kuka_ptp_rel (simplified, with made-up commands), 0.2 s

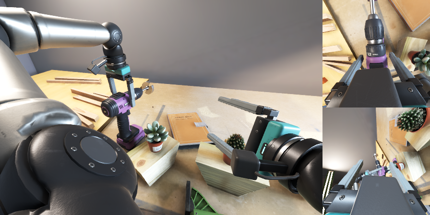R joints 59 11 -64 127 -142 55 -43, 306 233 286, 26 93 -25, -34 -15 -93, 80. L joints 45 125 -54 97 111 -80 7, 183 567 217, 6 6 -100, 47 -88 -3, 80. Torso joints 385. Camera 57 77 477, 44 73 -52, 86 -52 0

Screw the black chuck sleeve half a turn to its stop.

L: PTP_REL {A1 -2.00, A2 -0.09, A3 1.83, A4 4.00, A5 -6.70, A6 4.52, A7 4.76}
